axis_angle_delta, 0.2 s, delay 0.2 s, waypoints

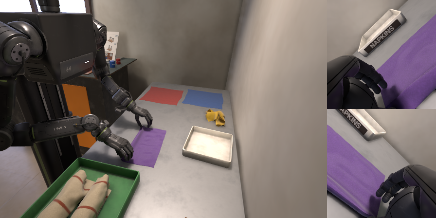R 327 -65 824, 25 0 -97, 97 0 25, 31, tips 12 18 104, 18 61 105, 4 61 105, -11 61 102, -23 63 91. L 327 178 825, 24 0 -97, -97 0 -24, 31, tips 13 -18 104, 17 -61 106, 3 -61 105, -10 -61 102, -23 -62 91. Base. Camera 627 -608 1383, -21 85 -48, 97 26 3

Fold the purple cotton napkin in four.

right position: -0.4 -0.6 1.0; gripper: 3.1; thumb: 0.0 0.0 0.0; index: 0.0 0.0 0.0; middle: 0.0 0.1 0.0; ring: 0.0 0.0 0.0; little: 0.0 0.0 0.0
left position: 0.0 0.0 1.0; rotation: -0.70 -0.71 -0.03 0.4; gripper: 4.4; thumb: 0.0 0.7 0.0; index: 0.0 -0.7 0.0; middle: 0.0 -0.7 0.0; ring: 0.0 -0.7 0.0; little: 0.0 -0.7 0.0
base: 0.1 0.0 0.0
